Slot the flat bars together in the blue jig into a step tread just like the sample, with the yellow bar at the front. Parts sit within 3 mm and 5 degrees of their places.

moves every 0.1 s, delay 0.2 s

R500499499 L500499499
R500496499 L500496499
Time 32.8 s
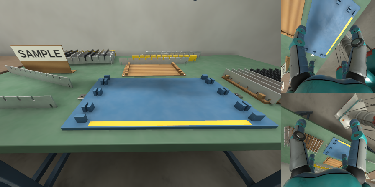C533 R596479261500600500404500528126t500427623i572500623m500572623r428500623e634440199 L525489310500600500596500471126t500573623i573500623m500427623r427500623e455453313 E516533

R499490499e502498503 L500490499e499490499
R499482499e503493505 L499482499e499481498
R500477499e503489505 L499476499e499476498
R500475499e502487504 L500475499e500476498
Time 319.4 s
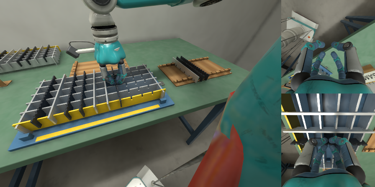C544 R477554318499600497545503589010t500489623i512500623m500512623r489500623e546495344 L379530220500600500410500456027t500521623i520500623m500480623r480500623e384441157 E456544

R501498498t500491500i506500500m500505500r491500500
R501496498t500488500i507500500m500507500r489500500
R501493498t500492501i503500500m500503500r492500501
R501489498t500493502r493500502
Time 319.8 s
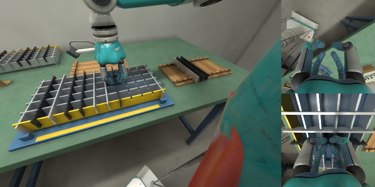C544 R477554318499600497545503589014t500486621i514500622m500514622r486500621e546495344 L379530220500600500410500456027t500521623i520500623m500480623r480500623e384441157 E456544

R505486502t500506498i490500496m500490496r508500497
R517486509t500515494i481500490m500481490r520500491
R531487515t500503501i501500501m500501501r503500501
R543491520t500497502i503500502m500503502r497500502
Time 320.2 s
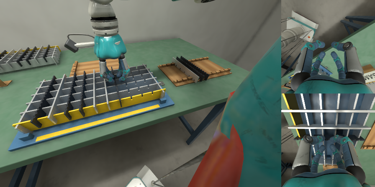C544 R479550318499600497545503589017t500482621i513500621m500513621r483500621e547493345 L379530220500600500410500456027t500521623i520500623m500480623r480500623e384441157 E456544

R550493524t500502499i495500498m500495498r504500498
R553495526500500501500t500499501i505500502m500505502r497500502
R554496526
R554497526
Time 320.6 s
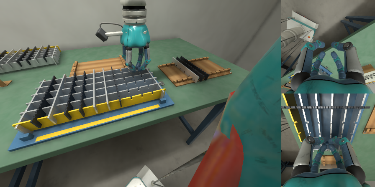C544 R497547328499600498545503589009t500487621i509500620m500509620r489500620e565487347 L379530220500600500410500456027t500521623i520500623m500480623r480500623e384441157 E456544

R554497526
R555498527500500501500
R555499526
R555500527
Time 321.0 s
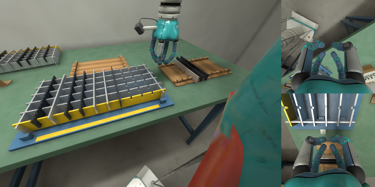C544 R520546340498600498545503589018t500484623i516500623m500515623r485500623e589475341 L379530220500600500410500456027t500521623i520500623m500480623r480500623e384441157 E456544

R554500527
R553501526500500501500
R549502524
R542502520
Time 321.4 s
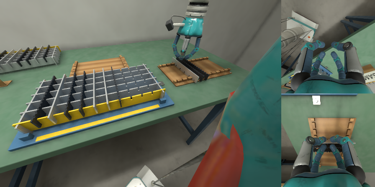C544 R544547351496600498545504589018t500484623i516500623m500516623r484500623e604459331 L379530220500600500410500456027t500521623i520500623m500480623r480500623e384441157 E456544

R533503515
R522503511
R513503506501500500500
hold
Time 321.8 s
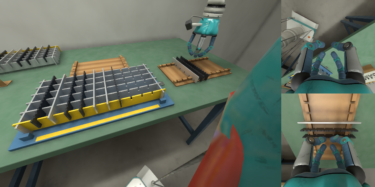C544 R560548359495600498545504589018t500484623i516500623m500516623r484500623e608451325 L379530220500600500410500456027t500521623i520500623m500480623r480500623e384441157 E456544

R501499500
hold
R500499500
hold
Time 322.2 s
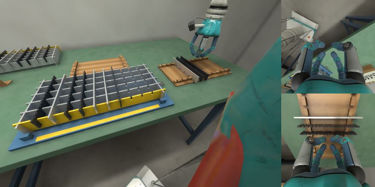C544 R562549361495600499545503589018t500484623i516500623m500516623r484500623e609450324 L379530220500600500410500456027t500521623i520500623m500480623r480500623e384441157 E456544

hold
R500504499
R499512499
R499520499
R499524499499499500500
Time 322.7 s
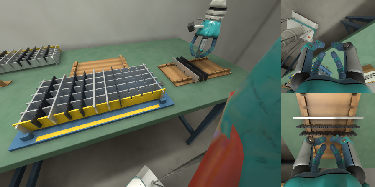C544 R562551361495600499545503589018t500484623i516500623m500516623r484500623e609451325 L379530220500600500410500456027t500521623i520500623m500480623r480500623e384441157 E456544

R499522499
R500515499t500502500i498500500m500498500r502500500
R500507499t500504500i496500500m500496500r504500500
Rr505500500
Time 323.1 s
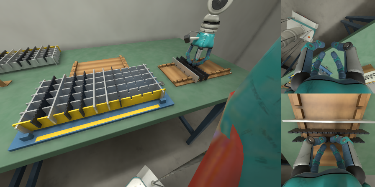C544 R561561360495600498544504590018t500484623i516500623m500516623r484500623e608458328 L379530220500600500410500456027t500521623i520500623m500480623r480500623e384441157 E456544

Rt500504500i496500500m500496500r505500500
Rt500504500i496500500m500496500r505500500
Rt500504500i496500500m500496500r505500500
Rt500499500i495500500m500495500r500500499
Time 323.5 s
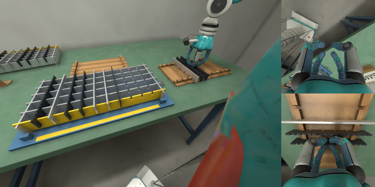C544 R561562360495600498544504590009t500489623i512500623m500512623r489500624e608460328 L379530220500600500410500456027t500521623i520500623m500480623r480500623e384441157 E456544

Rt500506497i492500496m500492496r509500495
Rt500513492i482500488m500482488r520500487
Rt500520486i474500479m500474479r528500479
Rt500518487r526500480
R501493500t500517488i476500481m500476481
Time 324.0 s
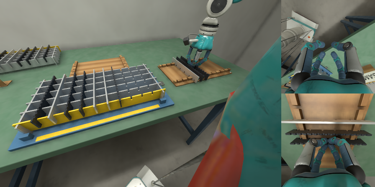C544 R561562360495600498544504590005t500491623i509500623m500509623r491500623e608460328 L379530220500600500410500456027t500521623i520500623m500480623r480500623e384441157 E456544

R500486500t500517489r525500481
R493478496501501500500
R483473490
R468473483501500500500
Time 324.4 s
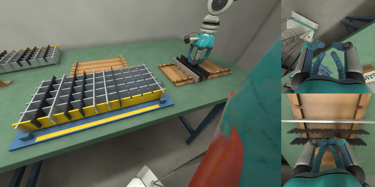C544 R561559360495600498544504590003t500492622i508500622m500508622r492500622e608458328 L379530220500600500410500456027t500521623i520500623m500480623r480500623e384441157 E456544

R454479476501500500500
R445484472502500500500
R443488470e480526521
R443490470502500500500
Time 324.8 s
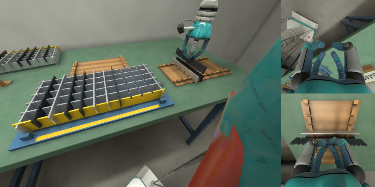C544 R548549353495600500544502590003t500492622i508500622m500508622r492500622e607456328 L379530220500600500410500456027t500521623i520500623m500480623r480500623e384441157 E456544

R443492470
R443494470502500499500
R443494470
R443496469502500500500e440532519
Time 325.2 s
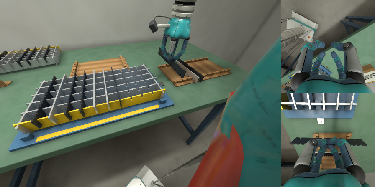C544 R524545341496600502544500590003t500492622i508500622m500508622r492500622e596470338 L379530220500600500410500456027t500521623i520500623m500480623r480500623e384441157 E456544

R445498470502501500500
R451498473502500500500
R459499477
R470502484501500500500
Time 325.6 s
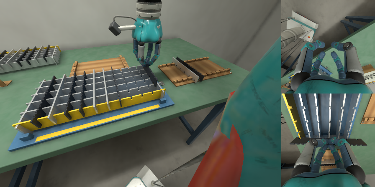C544 R500544328497600505545497589003t500492622i508500622m500508622r492500622e571484346 L379530220500600500410500456027t500521623i520500623m500480623r480500623e384441157 E456544

R481503490
R491502494
hold
hold
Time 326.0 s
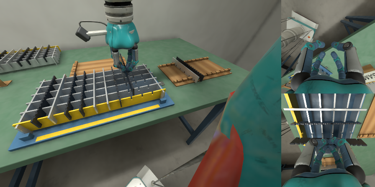C544 R486545321498600506544495589003t500492622i508500622m500508622r492500622e554490347 L379530220500600500410500456027t500521623i520500623m500480623r480500623e384441157 E456544

hold
hold
R500499500
R500501500
R500504500499499500500
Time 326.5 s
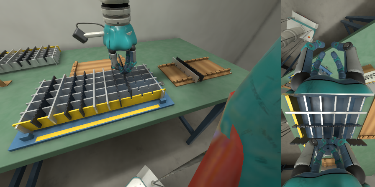C544 R485545320498600506544495589003t500492622i508500622m500508622r492500622e553490346 L379530220500600500410500456027t500521623i520500623m500480623r480500623e384441157 E456544

R500505500i475499481m500475481r525499482
R499504500
R500503499499500501500
R503503498
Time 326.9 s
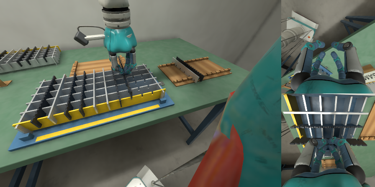C544 R485547320498600505544496590003t500492622i508500622m500508622r492500622e553491346 L379530220500600500410500456027t500521623i520500623m500480623r480500623e384441157 E456544

R505502499
R502502499
R498502500
R497502500
